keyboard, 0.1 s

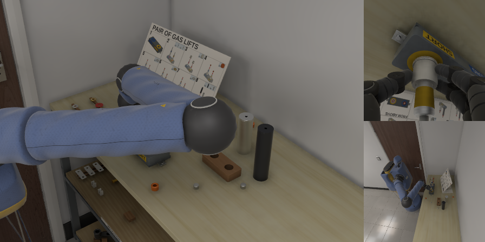R -112 1035 1395, 15 86 48, -95 -1 33, 36, tips 0 -31 176, 15 27 178, -15 28 178. Base. Camera 1114, 0 57 82, 100 0 0

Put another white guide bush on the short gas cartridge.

> z4 thumb 0 -2 0 index 0 1 0 middle 0 2 0
